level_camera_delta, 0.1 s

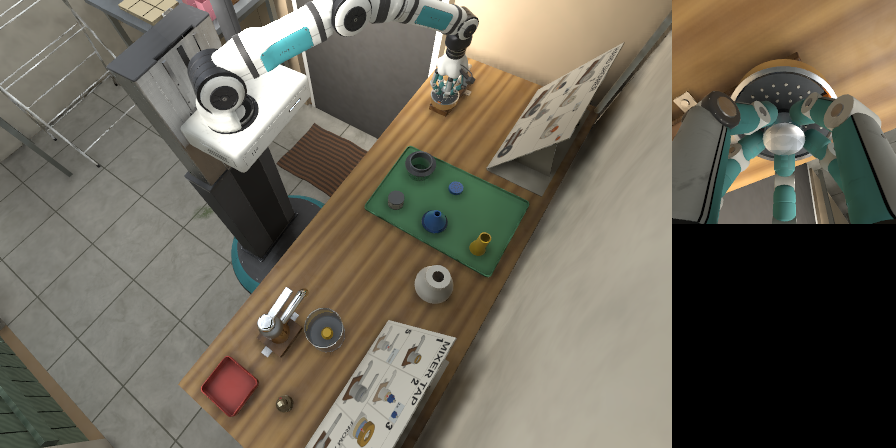R 310 981 989, 0 100 0, -88 0 48, 29, tips 0 -22 147, 21 -7 147, 14 18 147, -13 19 147, -22 -7 147. Base. Camera 1066, -8 90 44, 100 8 0

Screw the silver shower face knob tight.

R500500500500543500484t500506496i490504494m493492494r506491494l510503494 B500500500
